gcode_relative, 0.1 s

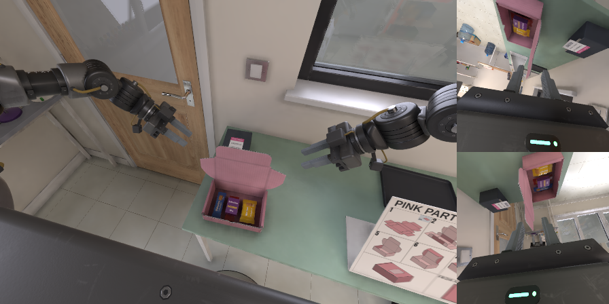R 482 -109 1175, -2 67 -74, -100 -4 0, 36. L 501 264 1131, -3 -77 -64, 99 4 -10, 36. Base. Camera 122 20 1621, 58 15 -80, 25 -97 0

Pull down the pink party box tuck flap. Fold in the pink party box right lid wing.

T1 G91 G1 X0.2 Y0.0 Z-2.1 A0.2 B0.1 C0.0 S35.9
T2 G91 G1 X0.0 Y-1.6 Z-0.7 A-0.3 B-0.1 C0.0 S36.4
